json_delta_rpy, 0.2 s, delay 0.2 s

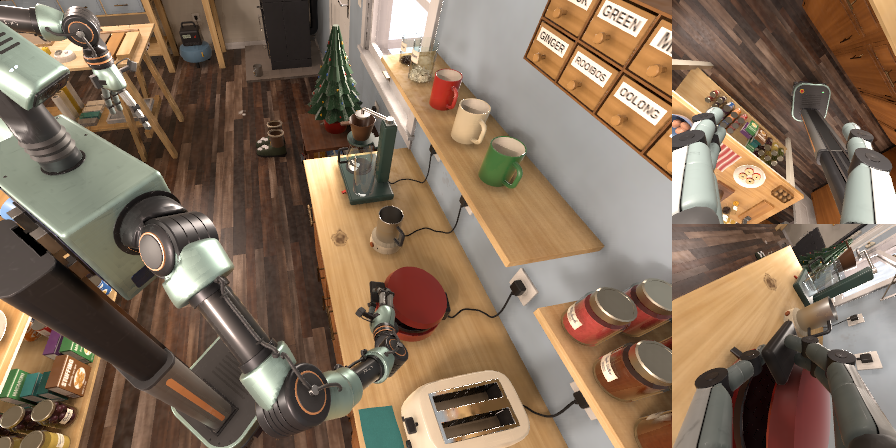R 404 -484 152, 74 51 -43, 58 -17 80, 19, tips 0 -22 146, 12 9 147, -12 18 147. L 313 326 526, 0 0 -100, 0 -100 0, 126, tips 0 75 145, 12 -74 147, -12 -74 147. Camera -54 -640 1068, 53 35 -77, 56 -83 0

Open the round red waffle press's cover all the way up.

{"right": {"position": {"x": 17.5, "y": -26.8, "z": 38.9}, "rotation": {"roll": 8.3, "pitch": 2.0, "yaw": -2.9}, "grip": 0.00, "thumb": {"thumb_x": 0.0, "thumb_y": 4.6, "thumb_z": -1.5}, "index": {"index_x": 0.0, "index_y": -1.0, "index_z": -1.7}, "middle": {"middle_x": 0.0, "middle_y": -4.6, "middle_z": -1.2}}}
